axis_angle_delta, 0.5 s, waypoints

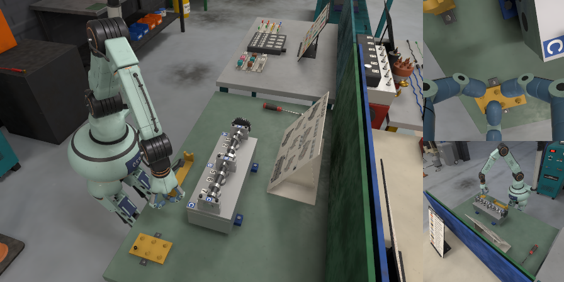R 350 -251 134, -1 1 -100, 66 -75 -1, 20, tips 0 -18 132, 15 9 132, -15 9 132. Base. Camera 714 -770 945, -26 70 -66, 94 33 -2

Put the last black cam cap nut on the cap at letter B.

position: -4.3 -8.9 -6.0; rotation: 0.00 0.00 1.00 51.2; gripper: 2.0; thumb: 0.0 0.0 0.0; index: 0.0 0.0 0.0; middle: 0.0 0.0 0.0
base: 0.0 0.0 0.0
